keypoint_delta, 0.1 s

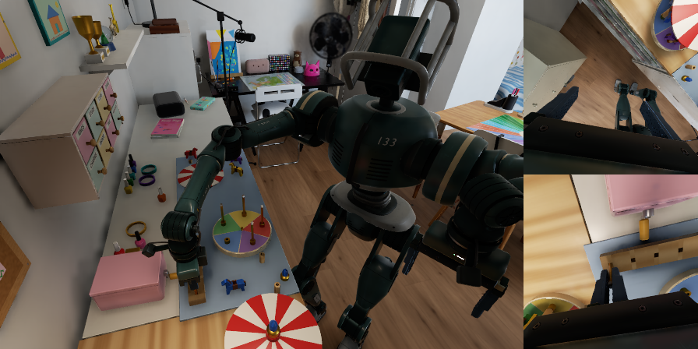R -182 663 450, 0 100 1, -25 -1 97, 7. L 325 476 312, 0 100 0, -70 0 71, 110. Base. Camera 744, 0 58 82, 100 1 0

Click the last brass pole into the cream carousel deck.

R500490500498501507502501493 B500500500
